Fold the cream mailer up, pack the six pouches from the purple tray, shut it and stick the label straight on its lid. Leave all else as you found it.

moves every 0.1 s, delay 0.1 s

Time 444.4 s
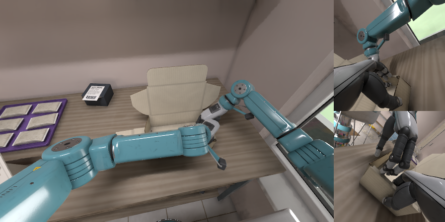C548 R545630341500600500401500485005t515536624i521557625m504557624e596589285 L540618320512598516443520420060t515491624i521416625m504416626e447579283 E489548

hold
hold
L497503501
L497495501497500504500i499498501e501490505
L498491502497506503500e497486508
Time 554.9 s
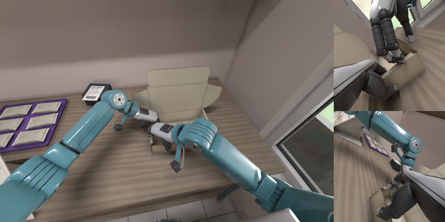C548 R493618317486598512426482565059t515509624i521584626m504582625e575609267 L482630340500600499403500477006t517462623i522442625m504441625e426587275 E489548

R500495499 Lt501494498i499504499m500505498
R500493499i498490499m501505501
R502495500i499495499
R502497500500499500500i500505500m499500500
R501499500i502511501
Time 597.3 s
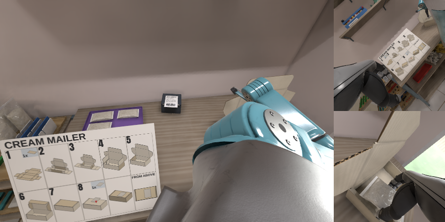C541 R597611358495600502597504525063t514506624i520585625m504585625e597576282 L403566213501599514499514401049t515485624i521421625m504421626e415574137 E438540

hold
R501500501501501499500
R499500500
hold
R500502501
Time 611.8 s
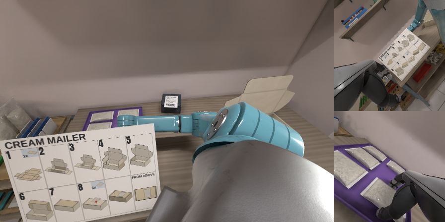C541 R450637364486599501487497599064t515507625i521587625m504585625e535591339 L403566213501599514499514401049t515485624i521421625m504421626e415574137 E438540

R505482504
R510480507
R513479509
R513480509e512484510
R508487505e508488507
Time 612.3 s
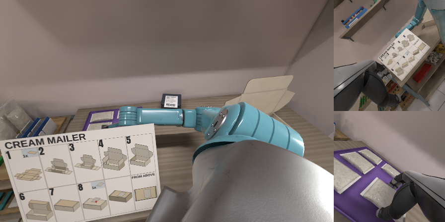C541 R454628366486599501487497599064t515507625i521587625m504585625e538586342 L403566213501599514499514401049t515485624i521421625m504421626e415574137 E438540

hold
hold
hold
hold
R521492502496505500500
R542485504492509499500
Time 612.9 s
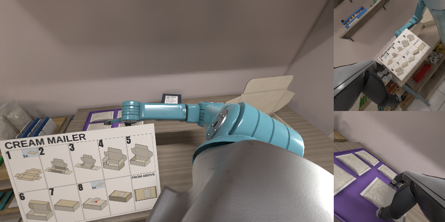C541 R456625368486599501486497599064t515507625i521587625m504585625e540583344 L403566213501599514499514401049t515485624i521421625m504421626e415574137 E438540

R552482505491510499500
R550483504491510499500e539449510
R536488502493508499500e529446510
R524493501496505500500e518454506
R518495500497503500500e513466502
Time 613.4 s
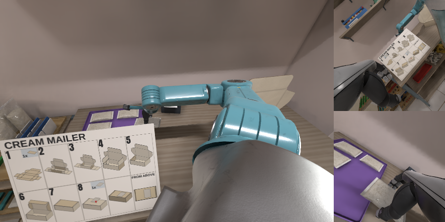C541 R479617369485598490503511599064t515507625i521587625m504585625e558562348 L403566213501599514499514401049t515485624i521421625m504421626e415574137 E438540

R515496499496502500500e513490496
R515496499496502500500e515511490
R518496501497503500500e518522485
R528496501495505502500e526534474
R542496501492507503500e534541461
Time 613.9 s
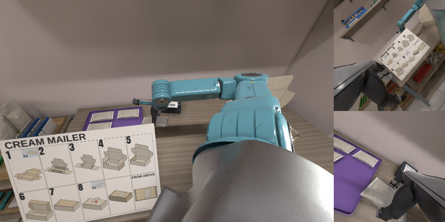C541 R488615369484597484508517598064t515507625i521587625m504585625e567559344 L403566213501599514499514401049t515485624i521421625m504421626e415574137 E438540

R553497500491509503500e535535455
R555497499492509503500e532525454
R555498496493509502500e527517457
R553498494495511500500t502539492e523511460
R552499492497512498500e520507462
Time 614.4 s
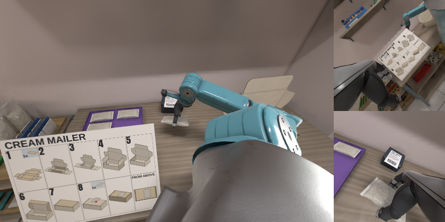C541 R514613367475593474521532592063t515507625i521587625m504585625e584576321 L403566213501599514499514401049t515485624i521421625m504421626e415574137 E438540

R552499490498513496500e518503464
R551499488499514494500e516501465
R550498488501515493500e514499465
R550499487502516492500e513496465
R550499486502516492500e512494465
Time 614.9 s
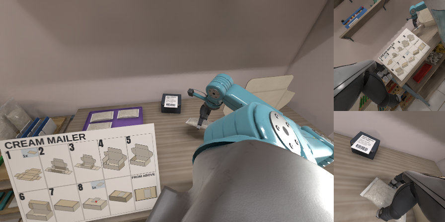C541 R542613362475594478546531583063t515508625i521587625m504585625e593578301 L403566213501599514499514401049t515485624i521421625m504421626e415574137 E438540

R550499487502515492500e510492467
R551499489502515493500
R552499492502516493500
R552499496503516493500
R551499501504516494500e499503481
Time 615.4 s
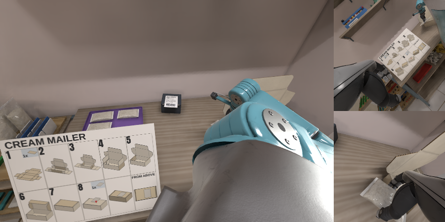C541 R570612355483598488572521567063t514508625i521587625m504585625e598575283 L403566213501599514499514401049t515485624i521421625m504421626e415574137 E438540

R552500504505516494500e495509487
R551500508506516495500e492515493
R551500510507516495500e494511497
R550500511507516495500
R550500512507516495500
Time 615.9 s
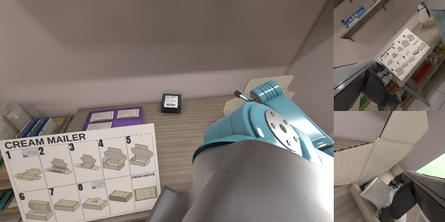C541 R595612358490599500588509546063t514508625i521587625m504585625e595579276 L403566213501599514499514401049t515485624i521421625m504421626e415574137 E438540

R548500513507515496500
R545500512507514496500
R534500511505509497500
R521501508502504498500
R510501505e498504506
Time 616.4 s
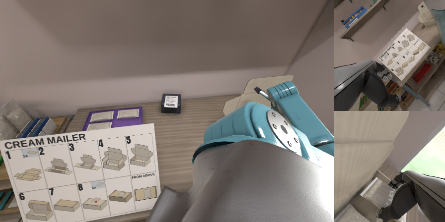C541 R623612364499599513598499520063t514508625i521587625m504585625e595579280 L403566213501599514499514401049t515485624i521421625m504421626e415574137 E438540

hold
R500500501
hold
hold
R503510503
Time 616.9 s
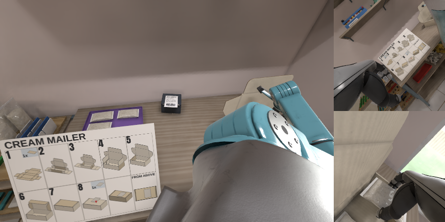C541 R626612365500599514598497519063t514508625i521587625m504585625e595580282 L403566213501599514499514401049t515485624i521421625m504421626e415574137 E438540

R507525507500501500500
R507534508
R503535505
R500533502
R499531500
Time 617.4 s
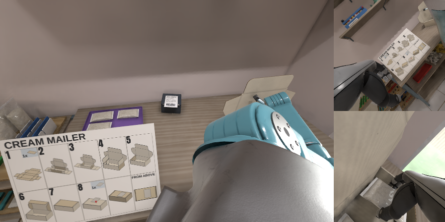C541 R628627368500599514598498518063t514508625i521587625m504584625e592584284 L403566213501599514499514401049t515485624i521421625m504421626e415574137 E438540

R500526500
R500521500
R500513500
hold
hold
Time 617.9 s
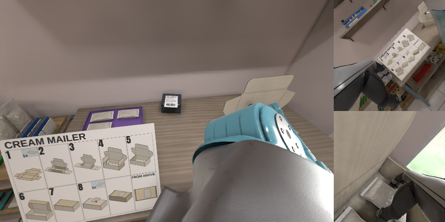C541 R628638369500599514598497518063t514508624i521587625m504584625e589589285 L403566213501599514499514401049t515485624i521421625m504421626e415574137 E438540

hold
R500502500t502526497i500482499m501491499
Rt500506500i500496500m500498500
Rt500499500i500501500m500501500
Rt500499500i500501500m500502500
Rt500499500i500502500m500502500
Rt500498500i500502500m500502500
Rt501493500i500506500m500506500
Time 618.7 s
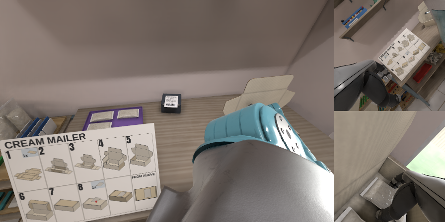C541 R628638369500599514598497518068t514505624i521590625m504587625e589589285 L403566213501599514499514401049t515485624i521421625m504421626e415574137 E438540

Rm500507500
Ri500502500m500506500
Rt501496500i500498500
Rt501501500i500498500m500499500
Rt501510501i500495501m500495501
Rt501519500i500490501m500492500
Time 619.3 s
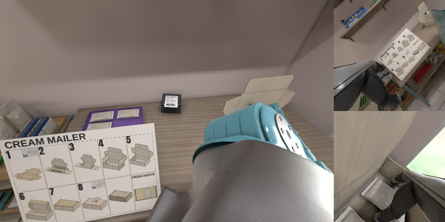C541 R628638369500599514598497518078t515500625i521593625m504593625e589589285 L403566213501599514499514401049t515485624i521421625m504421626e415574137 E438540

Rt501522500i500489501m500492500
R500496500t501516499i500492500e503496499
R501479499t500507500i500497500m500497500e507490497
R501461499t500497499i500502499m501500500e511485497
R501452496m500501500
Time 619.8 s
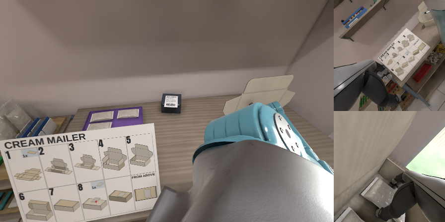C541 R628634368500599514598498518067t515507625i521589626m504589625e590587284 L403566213501599514499514401049t515485624i521421625m504421626e415574137 E438540

R494455494500498501500t500498500i500502500
R478467491500494504500
R462481488500490507500i500499500
R453491488500487509500t500498500i500500499m500502500
R449497488500486510500e495506482
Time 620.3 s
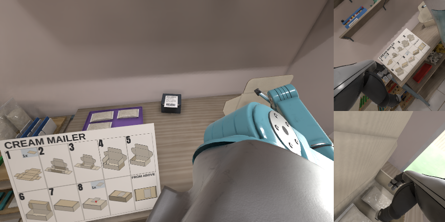C541 R619615365494599514597502526071t515504625i521591626m504590625e593582279 L403566213501599514499514401049t515485624i521421625m504421626e415574137 E438540

R447500489500486510500i500501500e495505484
R447500489500486510500
R447500489500486510500
R446500491500485510500
R446500494500485510500
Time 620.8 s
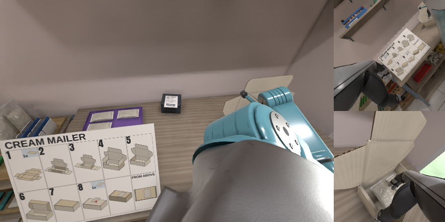C541 R591613359475596511585517550074t515502624i521592625m504592625e590586271 L403566213501599514499514401049t515485624i521421625m504421626e415574137 E438540

R446500497499484509500
R445501502498484508500
R445500507497483507500
R446500512497483506500
R447501515497483505500e499501539
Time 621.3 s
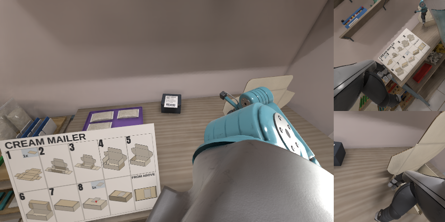C541 R561613358459591499564529571074t515502624i521592625m504592625e588590276 L403566213501599514499514401049t515485624i521421625m504421626e415574137 E438540

R448501517496482504500
R448500518496482504500
R448500519497483503500
R448500519499484502500
R448499520501486501500
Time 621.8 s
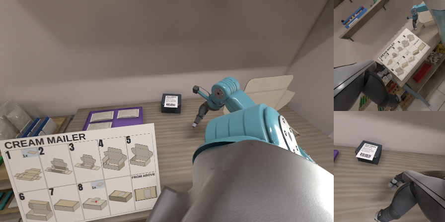C541 R535613365456588481538538584074t515502624i521592625m504592625e585590300 L403566213501599514499514401049t515485624i521421625m504421626e415574137 E438540

R448498521503487499500
R449497522505489497500
R449497523507491496500
R449496523508492495500e475478544
R449496523510492495500e473472543
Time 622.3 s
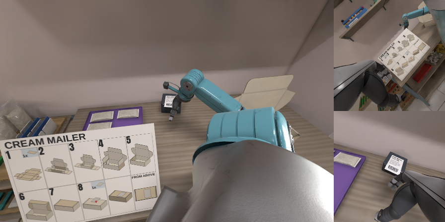C541 R505612378466590475516532593074t515502624i521592625m504592625e574584325 L403566213501599514499514401049t515485624i521421625m504421626e415574137 E438540

R450496523510492495500
R452497522510493495500
R456500522509494496500e463484526
R458503522508494496500e457509513
R456508521508493497500e451524504
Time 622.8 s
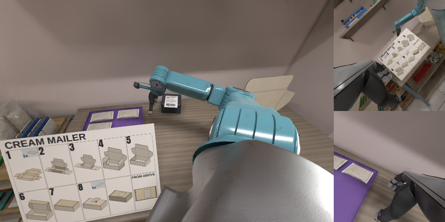C541 R480612391479597486505515599074t515502624i521592625m504592625e557570346 L403566213501599514499514401049t515485624i521421625m504421626e415574137 E438540

R452514520508493498500
R451519520508492499500
R452524520507492499500
R456526518506493500500
R460526516506494500500
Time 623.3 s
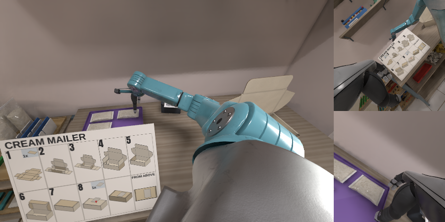C541 R456620403485599496493503600074t515502624i521592625m504592625e530580346 L403566213501599514499514401049t515485624i521421625m504421626e415574137 E438540

R471521509505496500500
R483515502
R493509499501499501500
R497504498
hold
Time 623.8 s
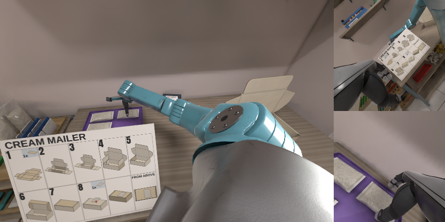C541 R444629408486599501487497599074t515502624i521592625m504592625e516583344 L403566213501599514499514401049t515485624i521421625m504421626e415574137 E438540

hold
R497509500500502500500
R495518500500503500500
R496520500
R499516500
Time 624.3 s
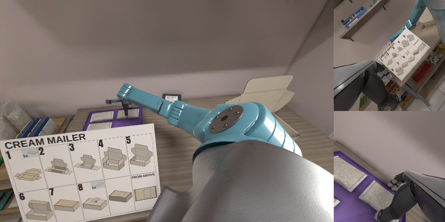C541 R443633408486599501489497599074t515502624i521592625m504592625e514584342 L403566213501599514499514401049t515485624i521421625m504421626e415574137 E438540

R500509500
R500503499
hold
hold
Rt500502500i500497500m500497500
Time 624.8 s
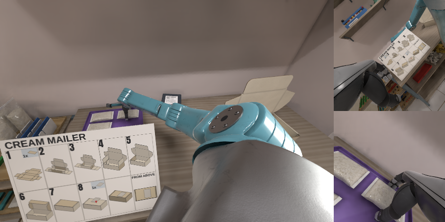C541 R442637408486599501489497599074t515502624i521592625m504592625e513585341 L403566213501599514499514401049t515485624i521421625m504421626e415574137 E438540

Rt500505500i500495500m500495500
Ri500495500
Rt500499500i500499500m500495500
Rt500514500i500491500
Rt501530497i499481499m500491499
Rt503543492i499474497m500488498
